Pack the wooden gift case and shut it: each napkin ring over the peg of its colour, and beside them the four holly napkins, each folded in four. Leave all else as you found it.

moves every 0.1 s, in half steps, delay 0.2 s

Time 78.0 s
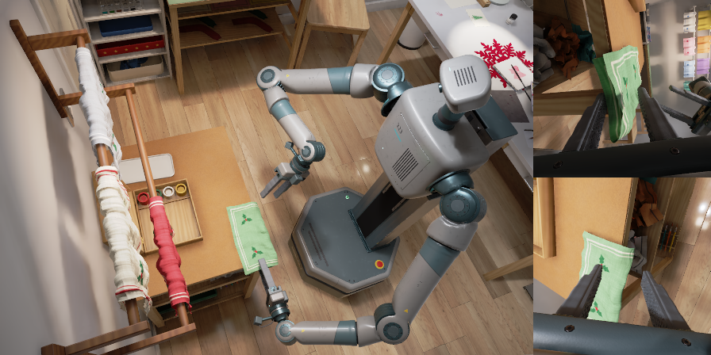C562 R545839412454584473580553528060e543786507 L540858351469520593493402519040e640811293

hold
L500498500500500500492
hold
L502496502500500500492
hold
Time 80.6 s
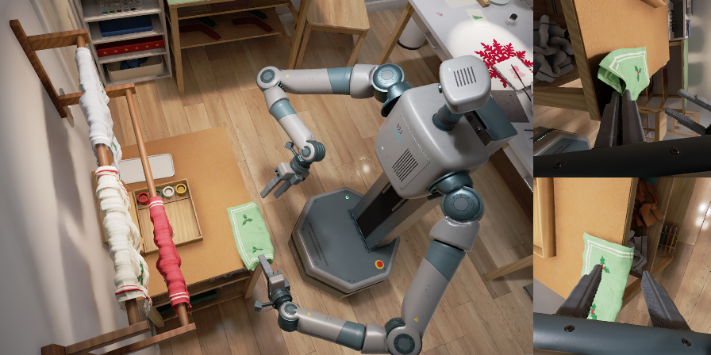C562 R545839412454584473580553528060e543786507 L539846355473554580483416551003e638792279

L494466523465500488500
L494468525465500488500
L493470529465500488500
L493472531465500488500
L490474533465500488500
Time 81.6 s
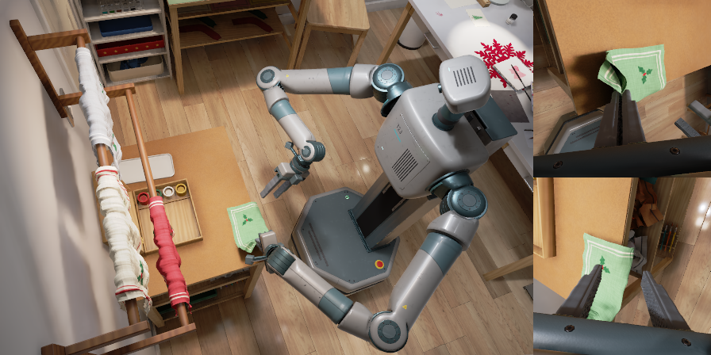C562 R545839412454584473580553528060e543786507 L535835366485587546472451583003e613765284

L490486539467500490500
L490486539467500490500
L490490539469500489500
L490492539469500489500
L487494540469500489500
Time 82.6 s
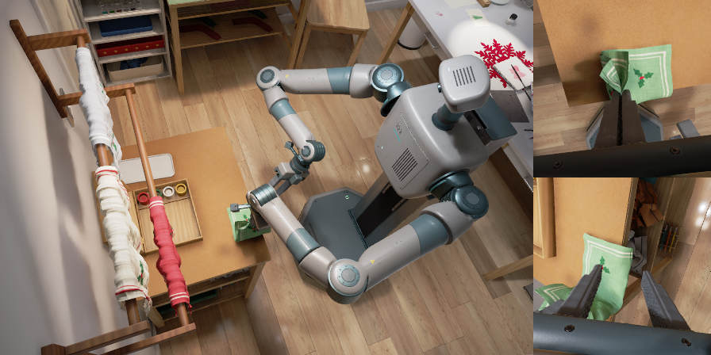C562 R545839412454584473580553528060e543786507 L529833383500600502468498595003e584751315

L490510539475500492500
L490514539475502494500
L490516537477500494500
L490518535479500494500
L490522533479500494500
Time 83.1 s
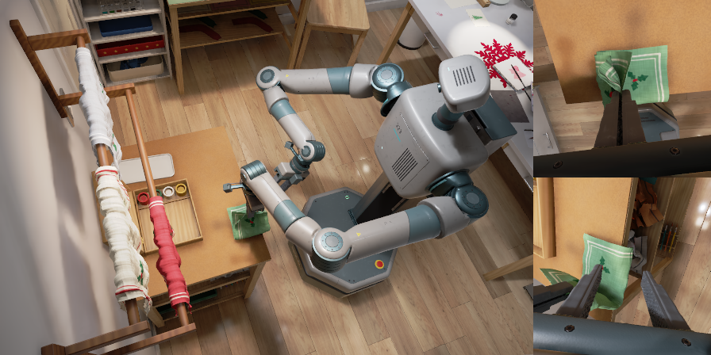C562 R545839412454584473580553528060e543786507 L527836391506599485468516594003e575750336

L492526533481500495500
L493530531483500495500
L493532527485500495500
L494536521487502496500
L495540519488502498500
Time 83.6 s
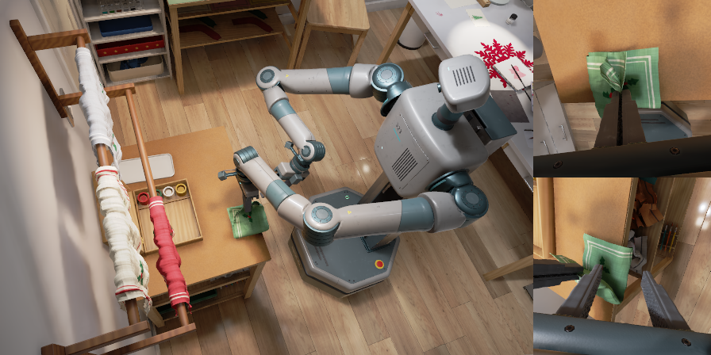C562 R545839412454584473580553528060e543786507 L525841398510595472469530590003e572754354

L498540514490500498500
L498536512492500499500
L501526508
L501518504
hold
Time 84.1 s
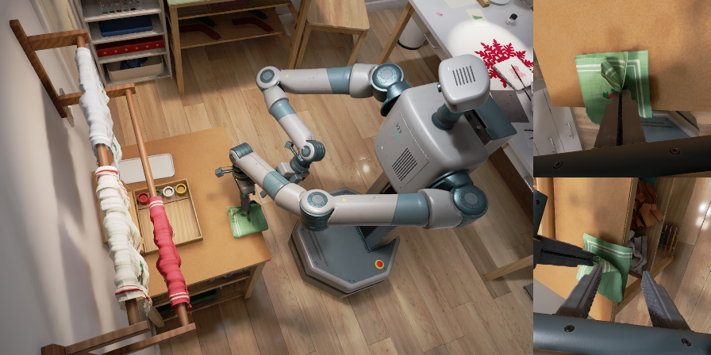C562 R545839412454584473580553528060e543786507 L523850401512593465470537588003e572760366

hold
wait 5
L505498497
hold
hold
hold
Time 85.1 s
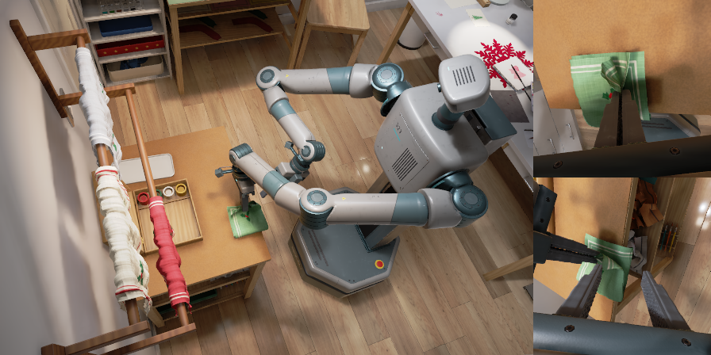C562 R545839412454584473580553528060e543786507 L523851401512593465470537588003e572761366

hold
L502498498498500500500
L502500498
L502506498494500499500
L502508498492500499500
L502512498492500497500
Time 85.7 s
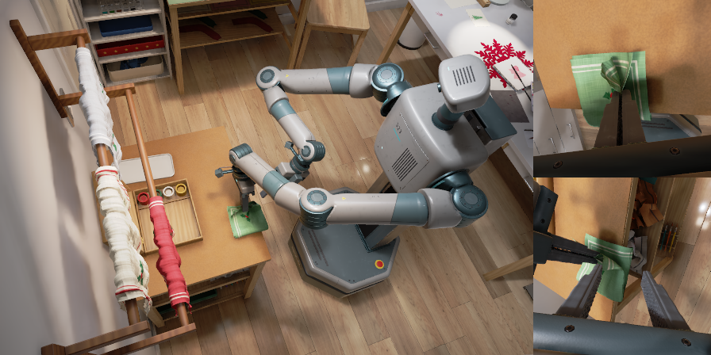C562 R545839412454584473580553528060e543786507 L523851401512593464470538588003e572761368

L503510496492500499500
L503508496494500499500
L503506496496500499516
hold
L502500498498500500500
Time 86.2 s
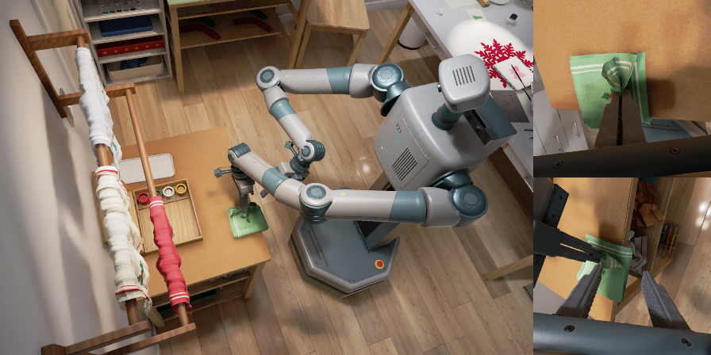C562 R545839412454584473580553528060e543786507 L523854401514590460471543586018e573764373

L504498499
hold
hold
L502498498
hold
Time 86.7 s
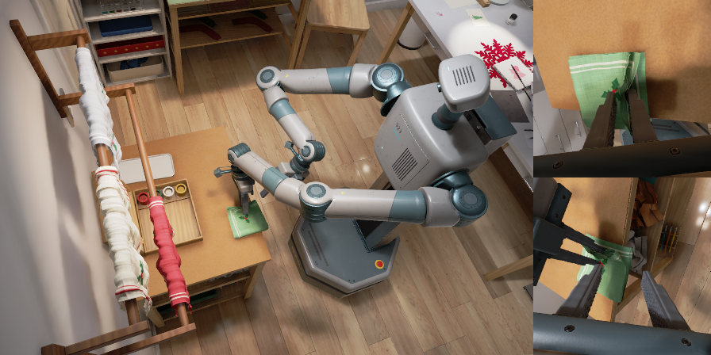C562 R545839412454584473580553528060e543786507 L523854401514590459471544585019e573764373

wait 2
L502498502502500500500
L501496506
L498496514506500501500
L496494522508500503500
L493494527510500504500
L493492531510500504500
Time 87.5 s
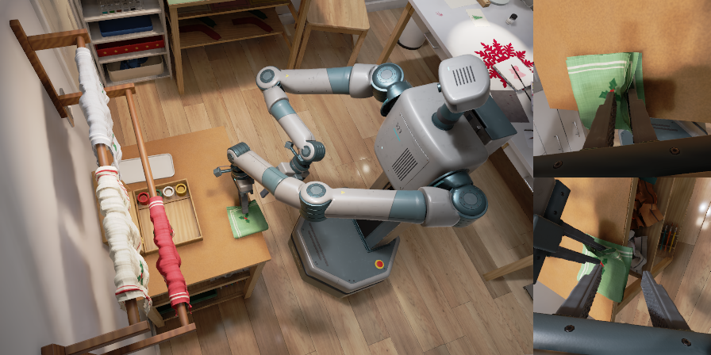C562 R545839412454584473580553528060e543786507 L523854403513591462471541587019e573764374

L491490531510500504500
L491488529510500504503
L492478523512500504500
L495468519513500504500
L496454512513500506500
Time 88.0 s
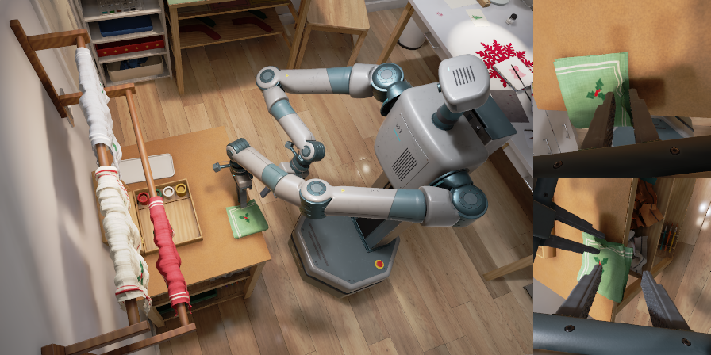C562 R545839412454584473580553528060e543786507 L520851409511594468470534589022e573763376

L497444504515502507504
L502440488517504505500
L507440469520508503503
L511444443522512504500
L517446422524516504500
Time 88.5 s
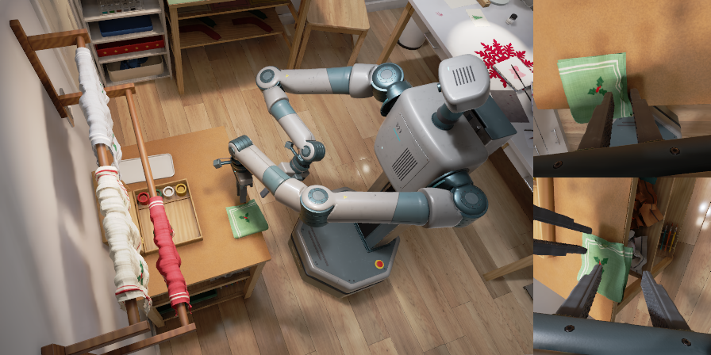C562 R545839412454584473580553528060e543786507 L520842409507597478471523593029e571755363

L522446406524518504500
L525446401524518502505
L525446401524520502500
L525448401526520502503
L523446400526520504500e558480368
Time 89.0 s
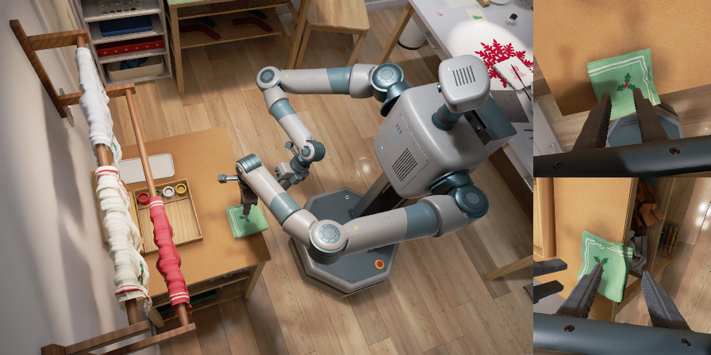C562 R545839412454584473580553528060e543786507 L524830389502600496484504599037e577748331

L523446398526520504503
L525448401524520502500
L524452407522518502500
L520460426518514501500
L515470448512510502500
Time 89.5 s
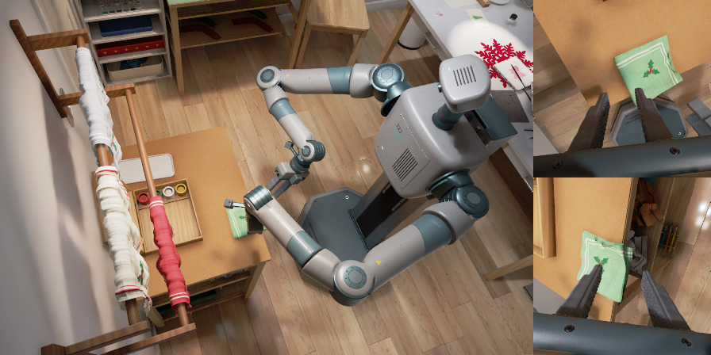C562 R545839412454584473580553528060e543786507 L528820370500599512497488599040e590745305

L509484473506506501500
L504492488
hold
hold
L502498500500500500500
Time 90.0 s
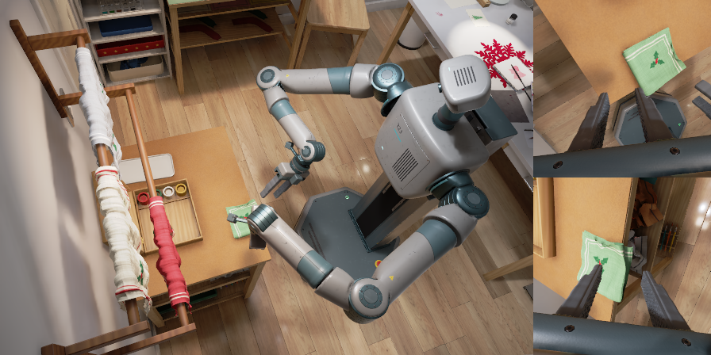C562 R545839412454584473580553528060e543786507 L529817363500598518502482598040e595745298

hold
R504500501
R508504501499500496500
R516512501497498491500
R528522501496498485500e504500513
R542532501496498477500e505500517
R557542501495498469500e507500521
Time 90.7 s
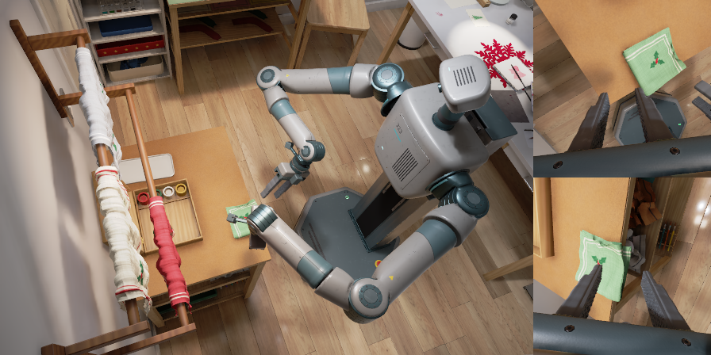C562 R547841412456585472582551528060e544786509 L529817363500598518502482598040e595745298

R569548501492500460500e512502528
R583550502491502454500e513504533
R595548502488504447500e516504537
R608542500485508441500e517504541
R614534499483512434500e522506548
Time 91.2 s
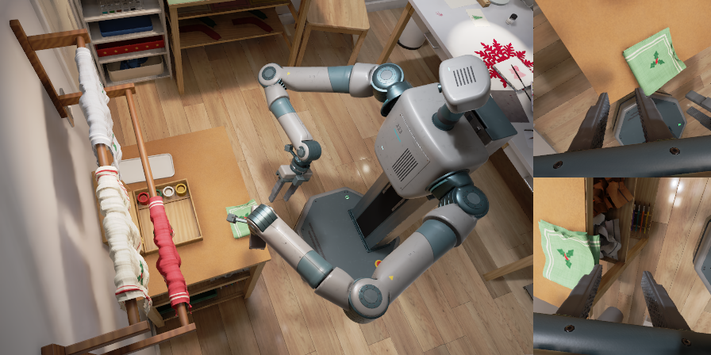C562 R562851412483593467593526525060e546787514 L529816363500598518502482598040e595745298

R614520495479518430500e524502551
R611506490478526425500e525502555
R600490484476532423500e527500555
R584474480474540423500e529500556
R563462474474548423500e531498558
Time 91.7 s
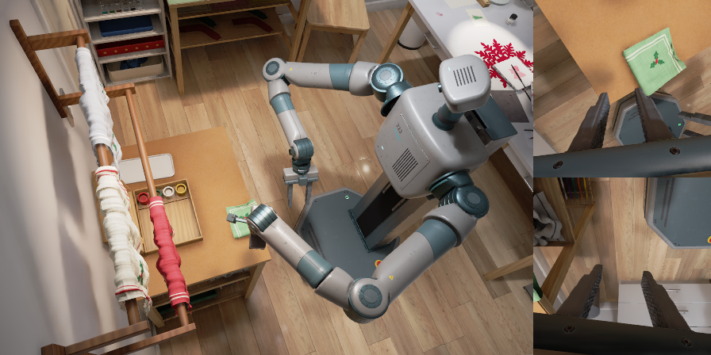C562 R585856411523586453597480511060e551788524 L529817363500598518502482598040e595745298

R537452470474554425500e531496556
R507448469474560427500e532494554
R476450472475566431500e532492552
R449456477478570436500e532492550
R423464485479572442500e533494546
